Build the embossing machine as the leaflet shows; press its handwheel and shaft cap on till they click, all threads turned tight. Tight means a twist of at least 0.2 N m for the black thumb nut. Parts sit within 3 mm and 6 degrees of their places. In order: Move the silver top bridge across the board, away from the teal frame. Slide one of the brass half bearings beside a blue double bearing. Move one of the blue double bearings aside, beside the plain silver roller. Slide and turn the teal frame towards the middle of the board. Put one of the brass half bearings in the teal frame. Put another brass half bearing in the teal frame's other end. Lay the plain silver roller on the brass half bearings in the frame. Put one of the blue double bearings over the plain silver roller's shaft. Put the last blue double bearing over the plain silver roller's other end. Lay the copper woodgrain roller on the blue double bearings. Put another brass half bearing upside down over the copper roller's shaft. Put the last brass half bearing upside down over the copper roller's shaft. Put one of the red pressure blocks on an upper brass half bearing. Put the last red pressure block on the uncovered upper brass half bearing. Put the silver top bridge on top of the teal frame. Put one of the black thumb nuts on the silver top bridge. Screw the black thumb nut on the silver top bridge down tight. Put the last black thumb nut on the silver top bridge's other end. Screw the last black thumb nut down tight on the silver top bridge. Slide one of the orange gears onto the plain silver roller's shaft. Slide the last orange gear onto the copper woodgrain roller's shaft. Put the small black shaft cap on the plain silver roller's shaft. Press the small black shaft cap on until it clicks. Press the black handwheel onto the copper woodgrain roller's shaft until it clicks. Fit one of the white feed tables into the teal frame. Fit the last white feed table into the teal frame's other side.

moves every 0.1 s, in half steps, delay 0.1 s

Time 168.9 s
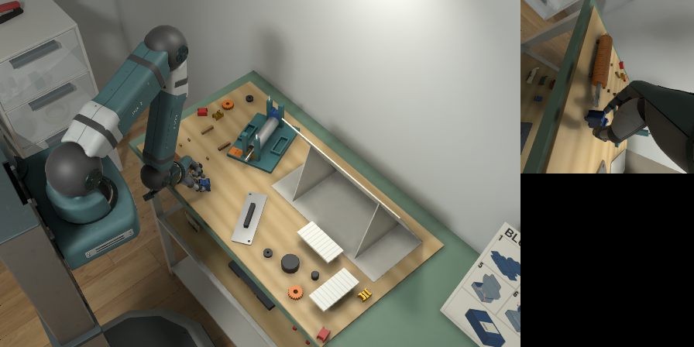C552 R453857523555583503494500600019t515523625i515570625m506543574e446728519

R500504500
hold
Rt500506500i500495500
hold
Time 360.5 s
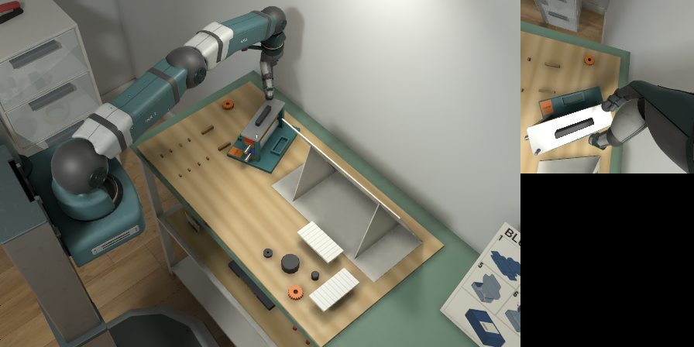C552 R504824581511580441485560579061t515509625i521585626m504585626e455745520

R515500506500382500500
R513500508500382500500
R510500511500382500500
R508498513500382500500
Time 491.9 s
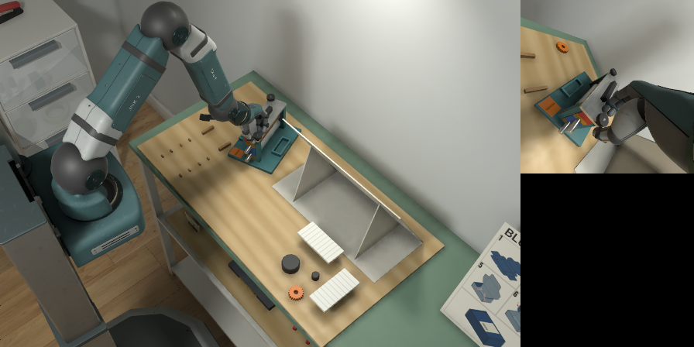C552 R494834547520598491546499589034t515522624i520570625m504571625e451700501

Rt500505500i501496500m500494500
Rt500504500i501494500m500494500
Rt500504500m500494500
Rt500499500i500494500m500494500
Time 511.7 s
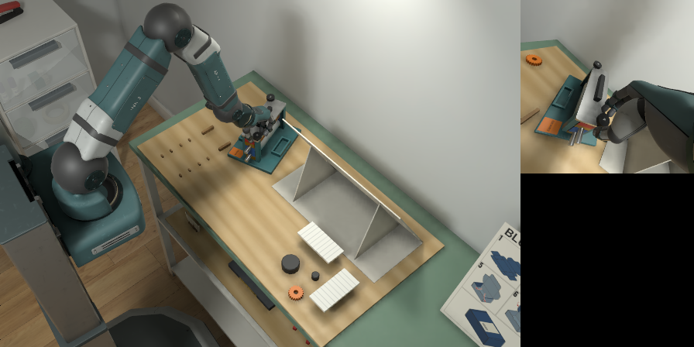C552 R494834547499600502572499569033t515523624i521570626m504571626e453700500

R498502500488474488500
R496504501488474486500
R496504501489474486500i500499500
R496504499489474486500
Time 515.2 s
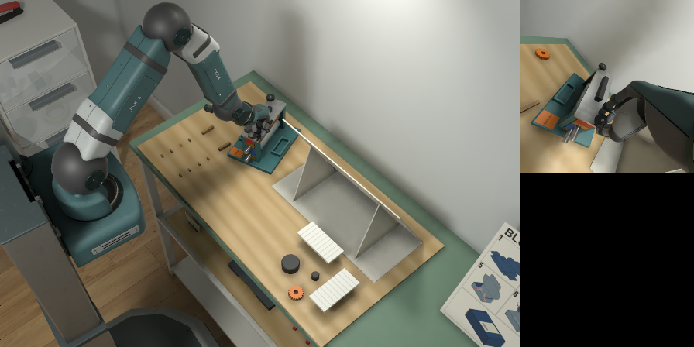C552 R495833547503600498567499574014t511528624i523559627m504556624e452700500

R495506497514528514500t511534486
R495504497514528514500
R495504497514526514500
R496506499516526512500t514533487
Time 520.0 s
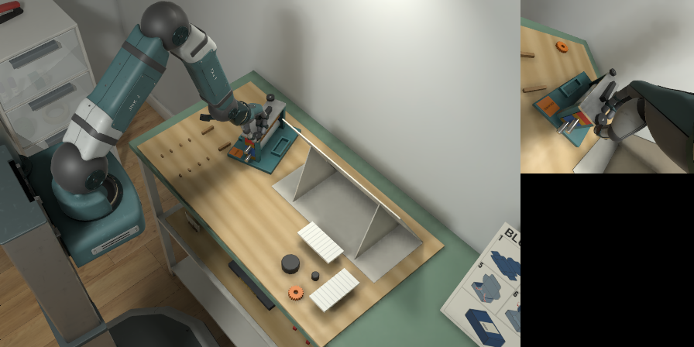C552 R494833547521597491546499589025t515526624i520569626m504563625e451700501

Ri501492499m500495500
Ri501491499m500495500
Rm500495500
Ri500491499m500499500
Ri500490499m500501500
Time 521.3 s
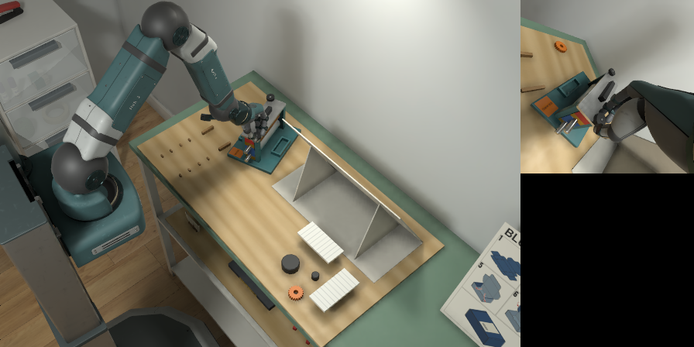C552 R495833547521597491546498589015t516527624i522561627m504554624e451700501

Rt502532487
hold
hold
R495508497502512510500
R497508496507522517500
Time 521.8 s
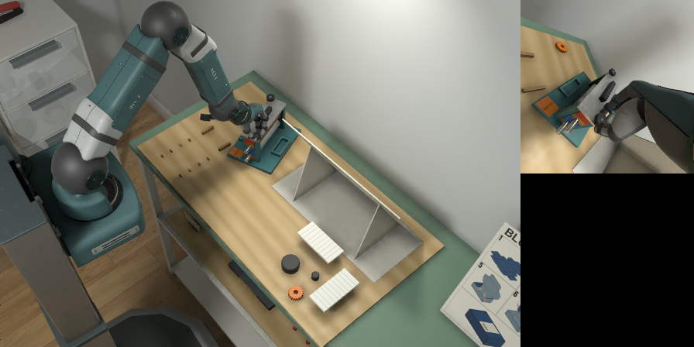C552 R494833547521597491546499589015t515528624i520561627m503554624e451700501

R497506496509526519500
R497506496509526517500
R497506496509526517500
R497506496511526516500
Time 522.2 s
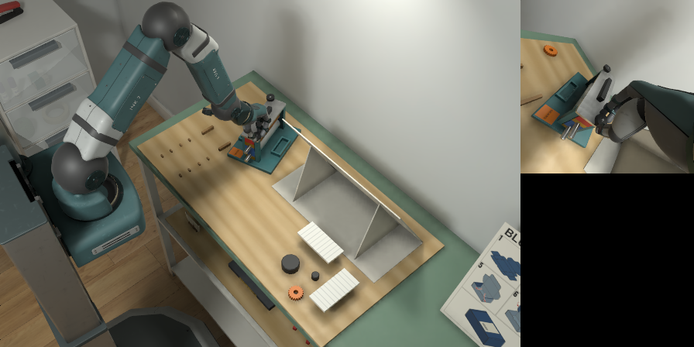C552 R494833547509599495560499580015t512528624i520560627m503556624e452700500

R497506496513528516500
R497506494512528514500t509531488
R497506494512526514500
R497506494514528514500t512531488
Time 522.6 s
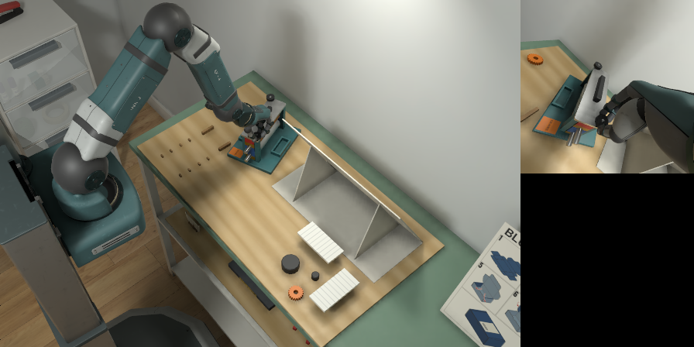C552 R494833547499600503574499568014t509529623i520560627m503557624e453700500

R497504494514528514500
R495504495516528513500
R495504495516528512500t515531487m501488495
R495506495516526512500
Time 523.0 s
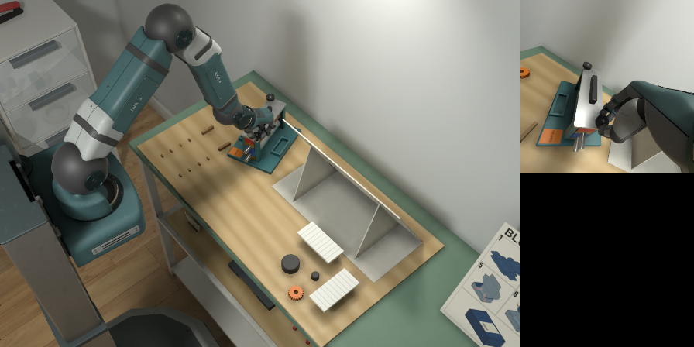C552 R495833547492599515585499553014t507529623i520559626m503558625e453700499

R495506497512518508500
Rt518531488
hold
hold
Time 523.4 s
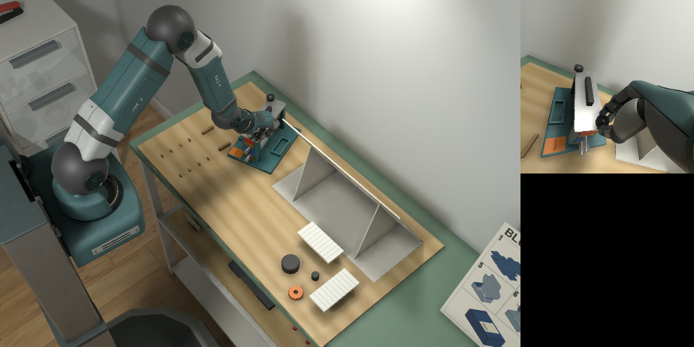C552 R495833547490597523590499543014t507530623i520559626m502558624e454700499

Rt510516496i500487495m501494498
Rt499500500i500499500m500499500
Rt500498500i499502500m500502500
Rt501496500i499504500m500503500
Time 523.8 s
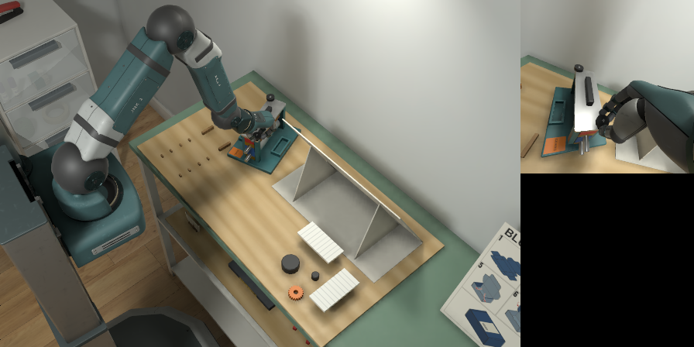C552 R494833547490597523590499543016t506529623i521560627m502559625e454700499

Rt504490501i499513499m500510500
R498502498t506491501i500513498m500511500
Rt506498501i501509498m502510500
Ri501501499m502503500
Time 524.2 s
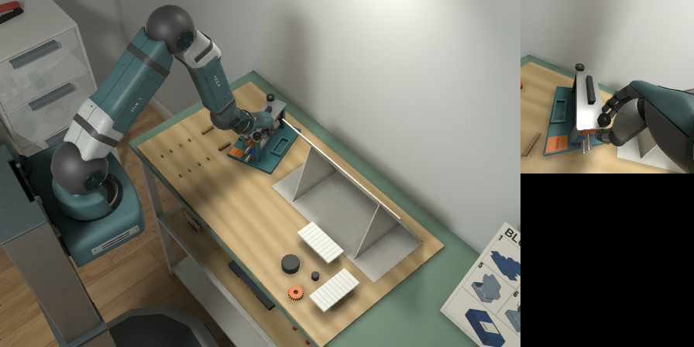C552 R494834547489597523591500542036t511520624i520572625m502570625e454701499

Rt503503500i501498500m501499500
Ri500497500
hold
hold
R500500502493490495500
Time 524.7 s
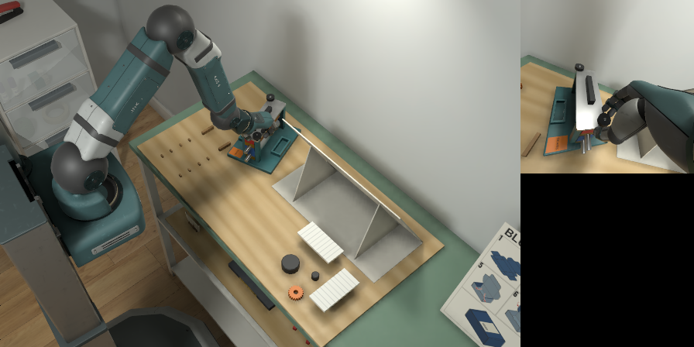C552 R494834547489597524591500542033t514523624i521571625m504571625e454701499

R498498502487480492500
R499498504484476490500
R498500502484474490500
R496502503484474488500
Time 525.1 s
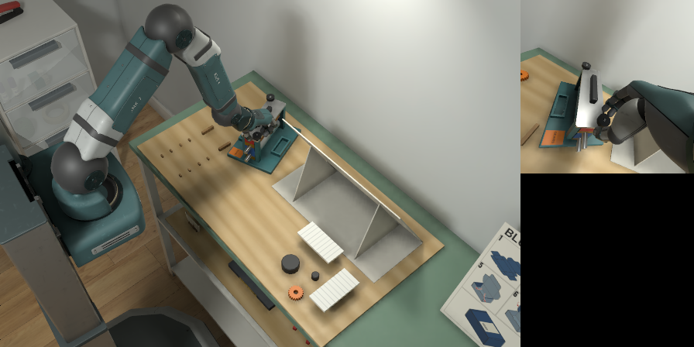C552 R494834547492599513584499554033t514523624i521571625m504571625e453700499

R496500503484474488500
R498500502486474488500
R498500502486474488500
R498500502488474488500
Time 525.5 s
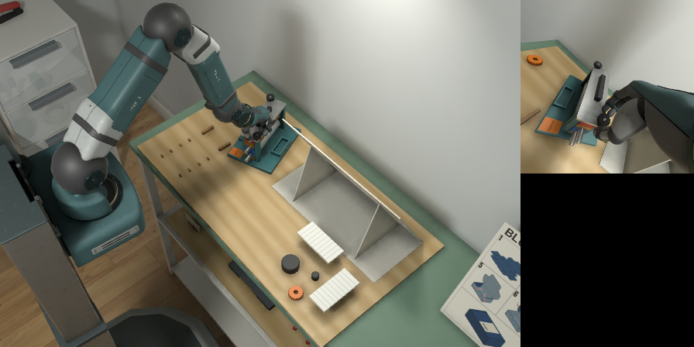C552 R494834547499600501572500569033t514523624i521571625m504571625e453700500

R498500500488474486500
R496502501489474486500i500500501
R496502501489474486500
R496502501489474486500
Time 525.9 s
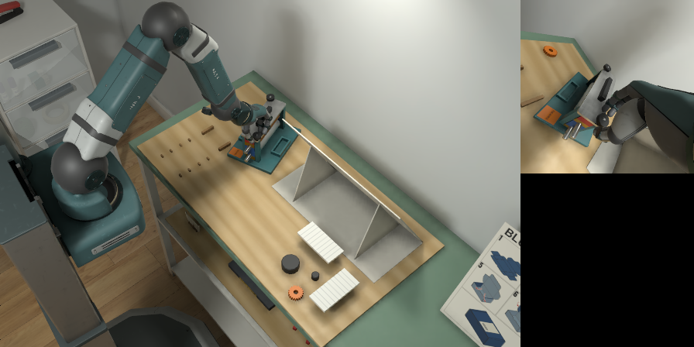C552 R494834547510599494558499582033t514523624i521570625m504571625e452700501

R496504501489476486500
R496506501494484491500i501499500
R496506499497494496500
hold
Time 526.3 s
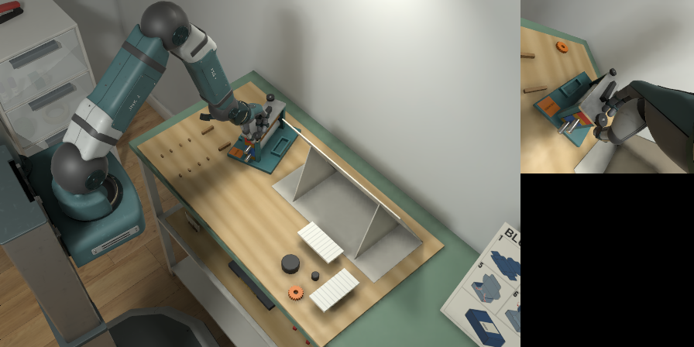C552 R494833547520598491546499589032t514523624i520570626m504571625e451700501

Rt501504501i501494500m500496501
hold
Rt501504500i501493499m500495500
Ri501491499m500494499
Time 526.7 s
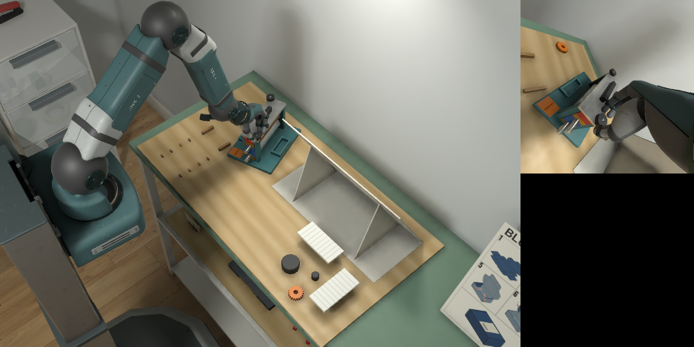C552 R494833547520597491546499589028t515526625i520569626m504567626e451700501

Rt500501499m500494499
Ri500494500m500495500
R500506498i500499500m500495500
Rt501512498i500493498m501498499
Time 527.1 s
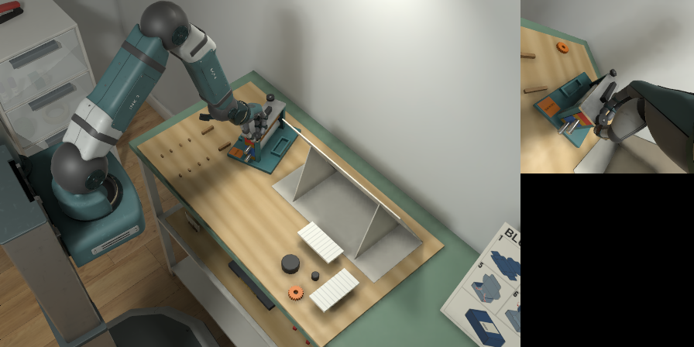C552 R494833547520597491546499589021t515526624i521563626m504561625e451700501

Rt502524493i499485495m501495497
Rt504533487i499479491m501491495
Rt503531487
Rt503531487i499478491m500488495
R500504498
Rt503531487
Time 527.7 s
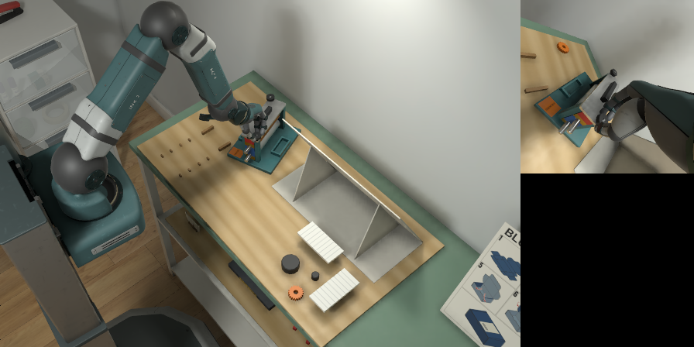C552 R494833547520598491546499589016t516530624i521561625m503561625e451700501

hold
R500504498500502502500
R502504498503510508500
R502504498506518513500
R504504497509524515500
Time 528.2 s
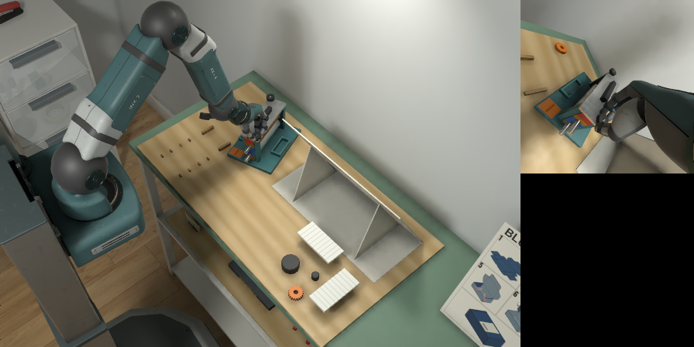C552 R494834547517598491549499587016t515530624i521561625m503560625e451700501

R504504497509524517500
R504502497509524515500
R504502497511526514500
R503502495512526514500
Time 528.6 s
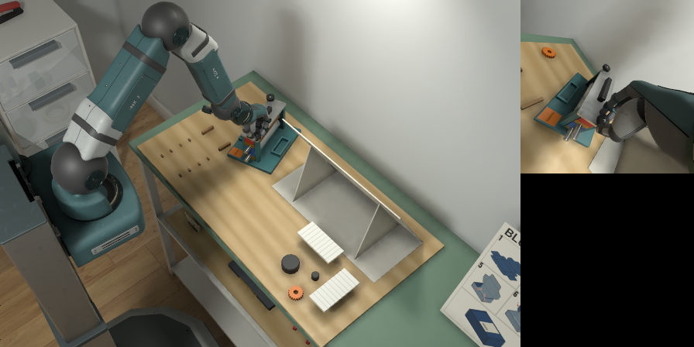C552 R494834547506600496563500578015t512530624i521560625m503560625e452700501

R503502495512526514500
R503502495512524512500t509531487i498480491
R503502495512524512500
R503502495512526512500t512531487
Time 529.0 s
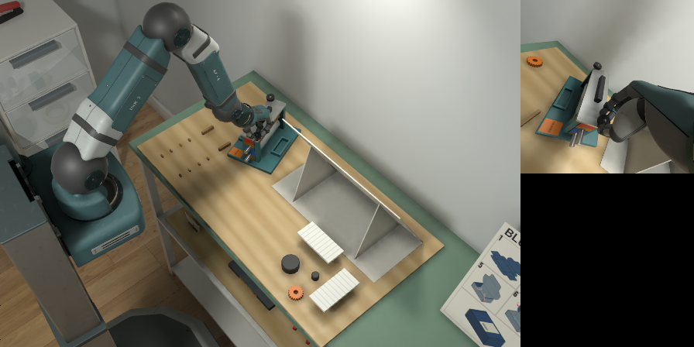C552 R493834548497600504575499566015t509530623i520560625m503561625e452700500

R503502493514526512500
R503502493514526512500
R503502493516526512500t515532487
R501502492516526510500
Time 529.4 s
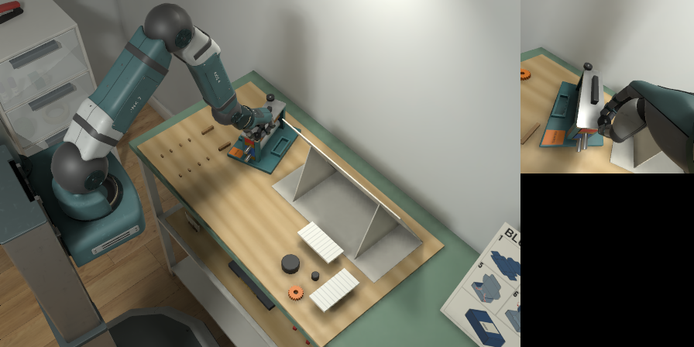C552 R494833548491598515586500552016t508530623i519560625m503561625e453700500

R501502492518526509500
R499502494518526509500
R499502494520526509500t517532487
R499502494522526509500
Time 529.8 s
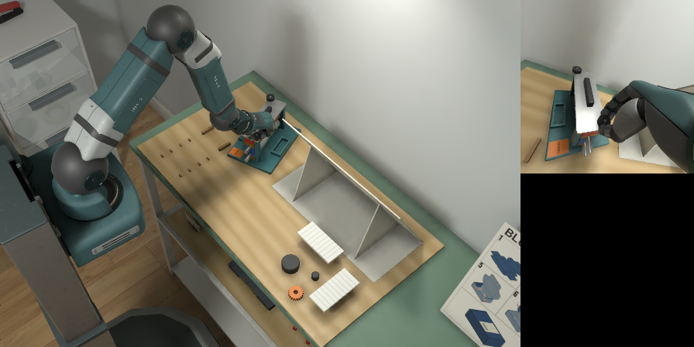C552 R494833547489595529593500536016t507530623i518561625m503561625e454701499

R499502494521524507500
R499502496513516506500
Rt519532486
R500502498502504502500
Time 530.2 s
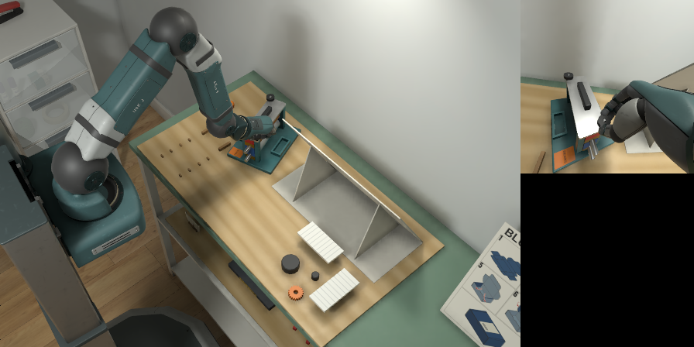C552 R494833547490591541597500524016t507530623i518561625m503561625e455702500

hold
Rt520532486
Rt515525491i501483493m501491496
Rt506509498i501494498m500497499
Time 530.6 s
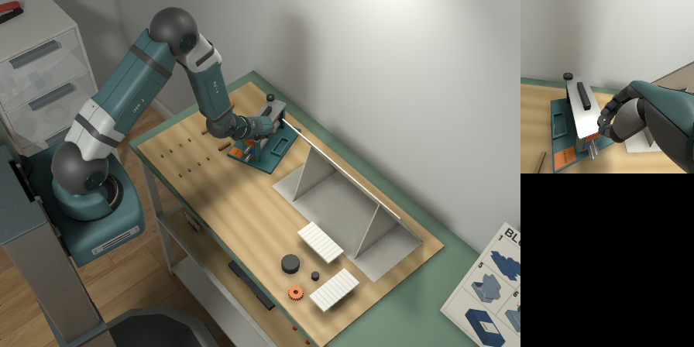C552 R494833547490590541597500524016t508530623i518561625m503561625e455702500

Rt500499500i500501500m500501500
Rt500497500i499503500m500502500
Rt501495500i499504500m500504500
Rt505492501i500508500m500507500
Rt506494501i502507499m501508500
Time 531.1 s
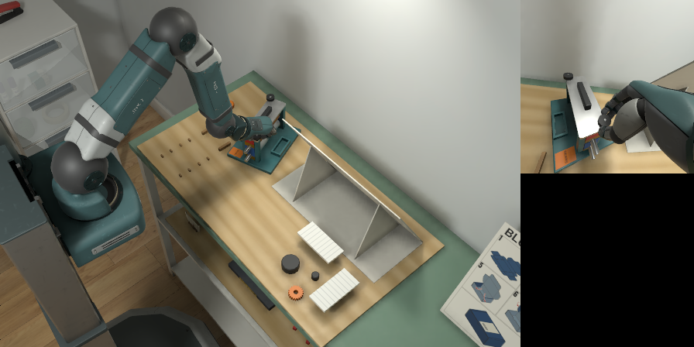C552 R494833547490590542597500524022t507527623i518565626m503565625e455702500

Rt506498501i502504500m501504500
Rm501500500
hold
Rt501501500i501499500
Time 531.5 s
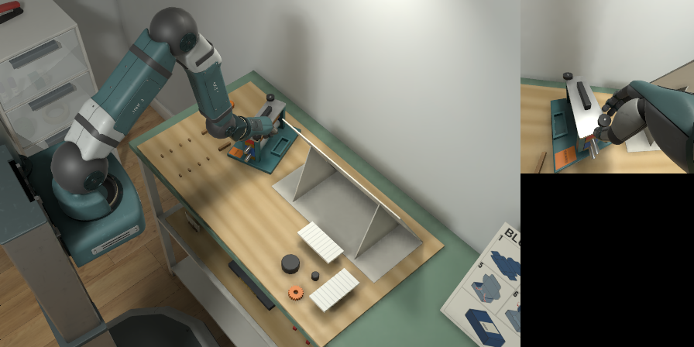C552 R494833547490590542597500523033t514523624i521571626m504570625e455702500

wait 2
R498500502489488496500
R499500504479476493500
R499500504474472492500
R501500504476472490500
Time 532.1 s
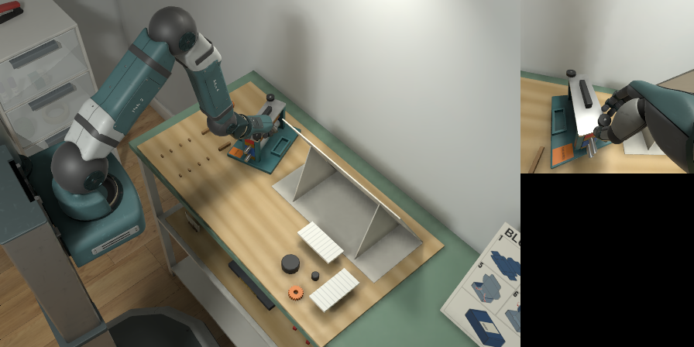C552 R494834547489593534595500531032t515523624i521570625m504570625e455701500

R501500504478470489500
R499498504480470489500
R499498504482470489500
R498500502482470489500
